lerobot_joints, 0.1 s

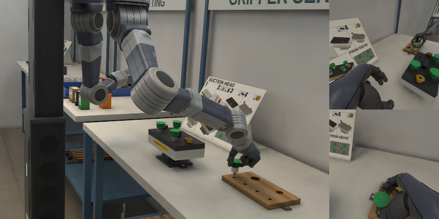R joints 90 56 -111 79 104 -33 -18, 454 -314 72, 0 53 -85, 100 -1 0, 29, tips 15 24 124, 24 69 125, 6 67 125, -10 40 61, -21 40 55. L joints 38 16 -20 88 57 -99 -29, 420 162 149, -35 -49 -80, -82 58 0, 44, tips 15 -18 124, 23 -76 125, 6 -76 125, -10 -40 66, -22 -39 60. Torso joints 731. Base. Camera -358 -1336 514, 45 87 -21, 89 -45 6
{"right_j1.pos": 90.4, "right_j2.pos": 56.3, "right_j3.pos": -111.3, "right_j4.pos": 79.5, "right_j5.pos": 104.0, "right_j6.pos": -32.8, "right_j7.pos": -18.4, "right_grip.pos": 30, "right_thumb_x.pos": 14.5, "right_thumb_y.pos": 24.0, "right_thumb_z.pos": 124.2, "right_index_x.pos": 24.3, "right_index_y.pos": 68.5, "right_index_z.pos": 125.4, "right_middle_x.pos": 6.4, "right_middle_y.pos": 67.0, "right_middle_z.pos": 124.5, "right_ring_x.pos": -9.7, "right_ring_y.pos": 40.0, "right_ring_z.pos": 61.0, "right_little_x.pos": -20.7, "right_little_y.pos": 39.6, "right_little_z.pos": 55.2, "left_j1.pos": 37.8, "left_j2.pos": 16.4, "left_j3.pos": -19.9, "left_j4.pos": 87.7, "left_j5.pos": 57.1, "left_j6.pos": -99.1, "left_j7.pos": -29.3, "left_grip.pos": 45, "left_thumb_x.pos": 15.3, "left_thumb_y.pos": -17.5, "left_thumb_z.pos": 124.5, "left_index_x.pos": 23.4, "left_index_y.pos": -76.3, "left_index_z.pos": 125.4, "left_middle_x.pos": 6.4, "left_middle_y.pos": -76.1, "left_middle_z.pos": 125.2, "left_ring_x.pos": -10.0, "left_ring_y.pos": -40.1, "left_ring_z.pos": 65.9, "left_little_x.pos": -21.6, "left_little_y.pos": -38.8, "left_little_z.pos": 59.6, "t1.pos": 731.0, "forward.pos": 0.0, "left.pos": 0.0, "turn_left.pos": 0.0}

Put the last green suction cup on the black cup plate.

{"right_j1.pos": 91.1, "right_j2.pos": 61.4, "right_j3.pos": -113.4, "right_j4.pos": 86.9, "right_j5.pos": 101.2, "right_j6.pos": -30.5, "right_j7.pos": -9.6, "right_grip.pos": 15, "right_thumb_x.pos": 17.6, "right_thumb_y.pos": 43.0, "right_thumb_z.pos": 119.1, "right_index_x.pos": 22.8, "right_index_y.pos": 57.9, "right_index_z.pos": 122.7, "right_middle_x.pos": 5.5, "right_middle_y.pos": 59.1, "right_middle_z.pos": 121.6, "right_ring_x.pos": -9.8, "right_ring_y.pos": 40.2, "right_ring_z.pos": 58.8, "right_little_x.pos": -20.7, "right_little_y.pos": 39.8, "right_little_z.pos": 53.7, "left_j1.pos": 37.8, "left_j2.pos": 16.4, "left_j3.pos": -19.9, "left_j4.pos": 87.9, "left_j5.pos": 57.2, "left_j6.pos": -99.2, "left_j7.pos": -29.2, "left_grip.pos": 45, "left_thumb_x.pos": 15.2, "left_thumb_y.pos": -17.6, "left_thumb_z.pos": 124.5, "left_index_x.pos": 24.0, "left_index_y.pos": -76.6, "left_index_z.pos": 124.9, "left_middle_x.pos": 6.3, "left_middle_y.pos": -76.7, "left_middle_z.pos": 125.2, "left_ring_x.pos": -10.1, "left_ring_y.pos": -40.1, "left_ring_z.pos": 65.5, "left_little_x.pos": -21.4, "left_little_y.pos": -38.8, "left_little_z.pos": 59.6, "t1.pos": 729.9, "forward.pos": -0.1, "left.pos": 0.0, "turn_left.pos": 0.0}
